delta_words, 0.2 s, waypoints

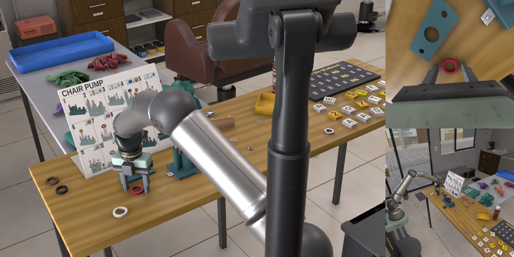R -224 849 1105, 0 100 0, 97 0 -25, 57. Base. Camera 861, -3 51 86, 100 6 0

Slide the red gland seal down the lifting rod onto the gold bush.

R down 1 tipaway 0 close 11
